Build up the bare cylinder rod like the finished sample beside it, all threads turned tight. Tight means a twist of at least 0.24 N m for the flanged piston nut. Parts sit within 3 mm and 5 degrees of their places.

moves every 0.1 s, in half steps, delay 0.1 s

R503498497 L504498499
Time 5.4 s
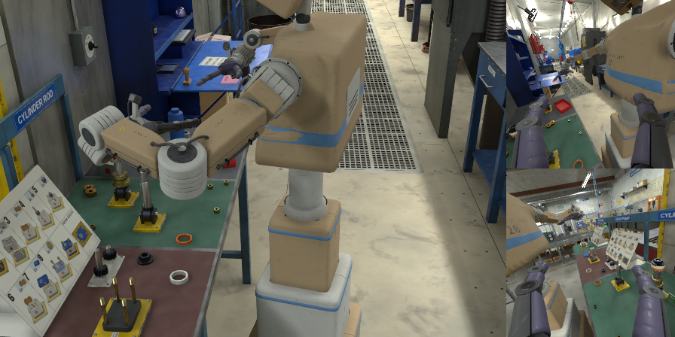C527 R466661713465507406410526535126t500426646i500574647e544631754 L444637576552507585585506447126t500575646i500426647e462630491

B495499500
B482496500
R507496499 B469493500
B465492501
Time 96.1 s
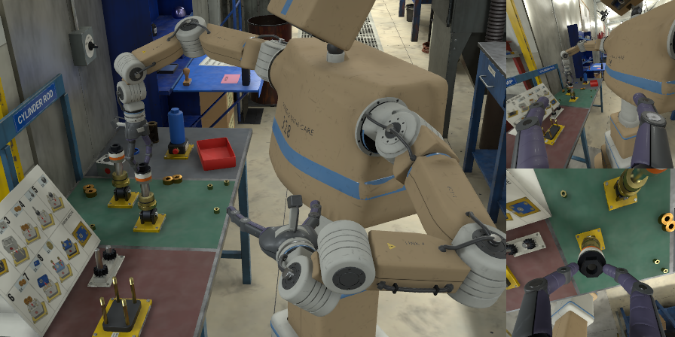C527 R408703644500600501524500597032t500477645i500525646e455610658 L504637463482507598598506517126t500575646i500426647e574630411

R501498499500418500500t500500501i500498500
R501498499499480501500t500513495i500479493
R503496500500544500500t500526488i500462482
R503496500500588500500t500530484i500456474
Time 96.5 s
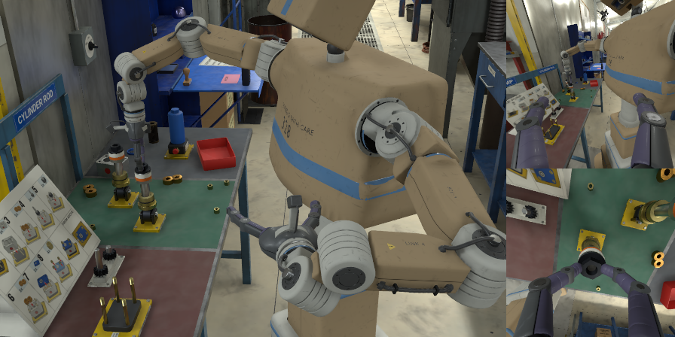C527 R407703644500600500505500600025t500480645i500521645e455611658 L503637463482507598598506517126t500575646i500426647e574630411

R504496499500608500500t500528486i500458476
R504496499500614500500i500459477
R504496499500616500500t500526487i500460478
R506496497500616500500t500526488i500461479
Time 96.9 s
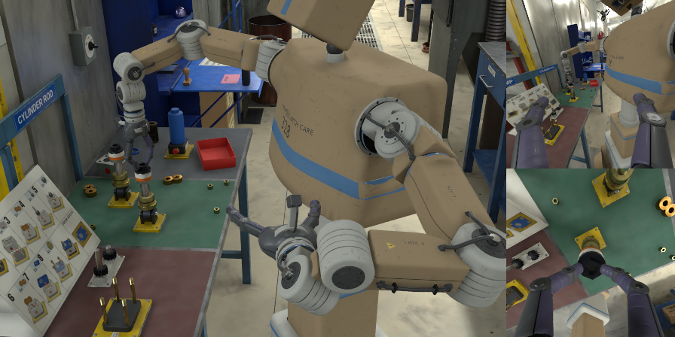C527 R407703644500600501574499567023t500481644i500521645e455613658 L503637463482507598598506517126t500575646i500426647e574630411

R504494496500614500500t500525488e496502496
R504496496500618500500i500462480
R503496494501618501500t500524489
R503494494501614501500
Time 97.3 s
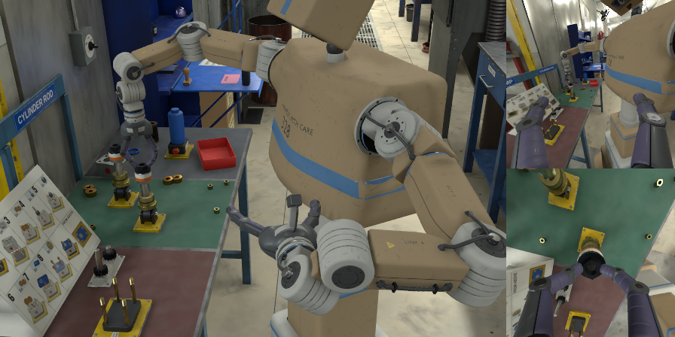C527 R407703644500600501600500492024t500481645i500521645e455614658 L503637463482507598598506517126t500575646i500426647e574630411

R503496494499616501500i500463481
R502496493499614501500e499498496
R500496494500614500500t500524489i500465482
R499494493500616500500t500523490i500465483
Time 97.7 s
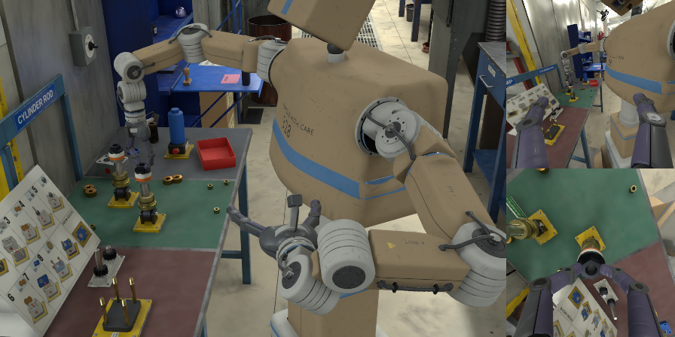C527 R408703644501600501563500422024t500481645i500521645e455615659 L504637463482507598598506517126t500575646i500426647e574631411

R499496493499616501500i500466483e499496496
R497496494500616503500
R497496494501614501500
R497496494499614501500t500522490i500468484e496498496 Le499500499
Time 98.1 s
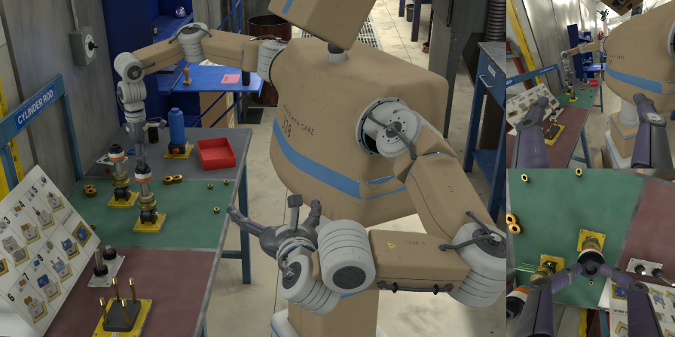C527 R408703644501600501486501401024t500480645i500520645e455615659 L504637463482507598598506517126t500575646i500426647e574630411

R497496497499616501500
R497496497499618501500i500469486
R497496497501614501500t500522491i500470486e497500497
R499496499501614501500
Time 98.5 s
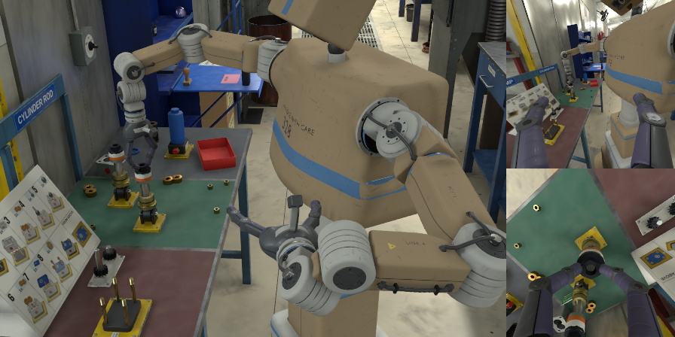C527 R408703644501600500424500435024t500480645i500520645e455615659 L504637463482507598598506517126t500575646i500426647e574630411

R499496499500614503500t500521491i500471486
R497496500499616501500e497498500
R500496500499614501500t500516494i500478491
R500496500501604501500t500506499i500492498
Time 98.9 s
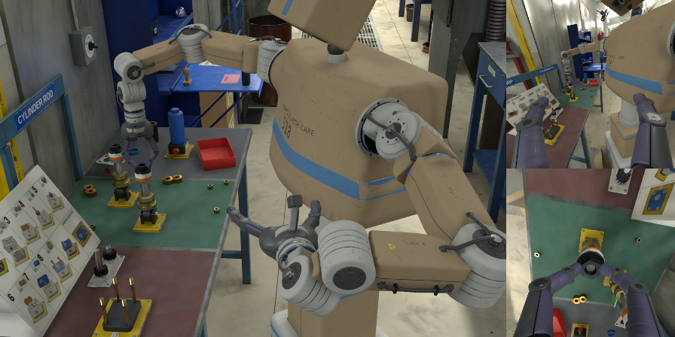C527 R408703643500600499402501519024t500479645i500520645e455615659 L504637463482507598598506517126t500575646i500426647e574630411

R500496500501586501500t500499500i500501500e497500500
R500496500500552500500t500497500i500503500
Rt500495500i500504500
R503498500
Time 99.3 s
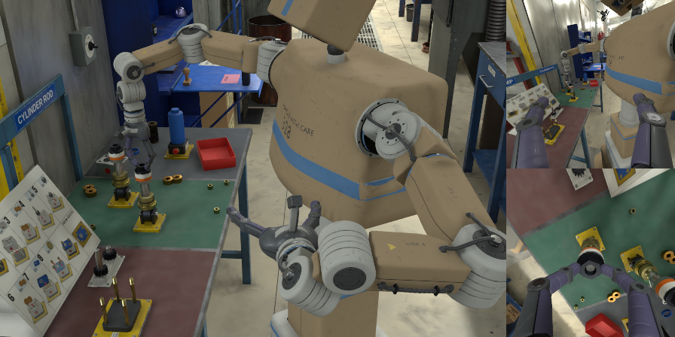C527 R407703643500600500417500556031t500475646i500523646e455615659 L503637463482507598598505517126t500575646i500426647e574631411

hold
R504498502500496500500t500499500i500502500
R504498502500468500500t500499500i500503500
R503498500500438500500t500499500
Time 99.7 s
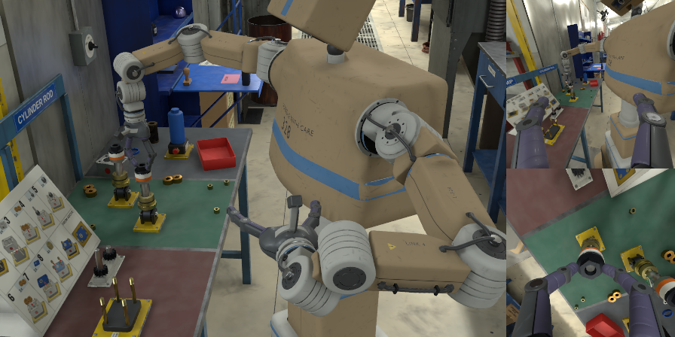C527 R407703644500600500416500554036t500473646i500525646e455615659 L503637463482507598598506517126t500575646i500426647e574631411

R503496500499412501500t500499500
R503496500499396501500t500499500i500501501
R503498500500388500500e494488497
R503498500500388500500
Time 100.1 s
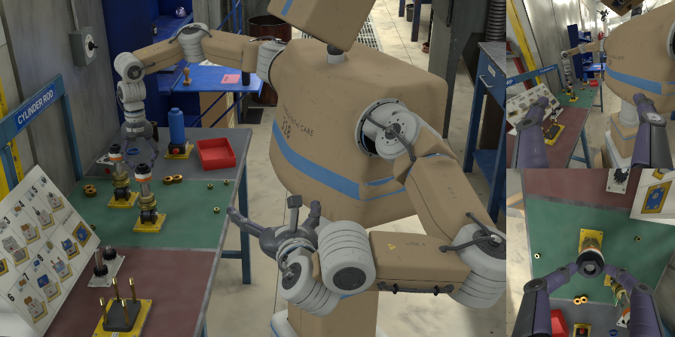C527 R408703644500600499402500482040t500472646i500528647e455614659 L504637463482507598598506517126t500575646i500426647e574631411

R501496499500388500500
R503498500500388500500
R503498500500388500500
R503498500500388500500
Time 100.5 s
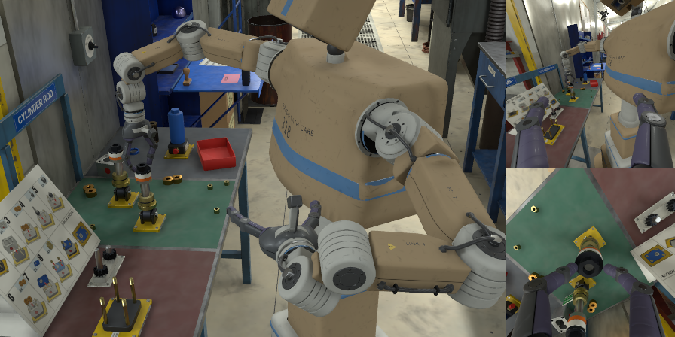C527 R407703643501600500444500417040t500472646i500528647e455613658 L503637463482507598598506517126t500575646i500426647e574630411

R503496500500386500500e493486490
R503496500500388500500
R503496500500388500500
R501498501500386500500
